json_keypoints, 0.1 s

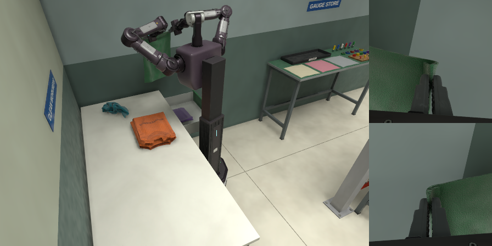R 541 -149 1394, 90 0 -43, -43 1 -90, 4. L 541 103 1393, 90 0 -43, 43 0 90, 4. Base. Camera -1066 1064 1921, 62 -51 -60, -65 -76 -3
{"right": {"points": [432.8, -148.9, 1445.8, 546.0, -149.3, 1404.4, 535.6, -149.1, 1382.9]}, "left": {"points": [432.7, 102.4, 1444.5, 546.1, 102.7, 1403.4, 535.6, 102.7, 1381.6]}, "base": [0.0, 0.0, 0.000]}

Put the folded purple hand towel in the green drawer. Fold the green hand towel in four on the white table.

{"right": {"points": [431.0, -147.7, 1446.4, 544.0, -148.2, 1404.6, 534.5, -148.1, 1384.8]}, "left": {"points": [430.9, 103.5, 1444.9, 544.1, 103.8, 1403.6, 534.5, 103.7, 1383.4]}, "base": [-12.5, 7.6, 0.037]}
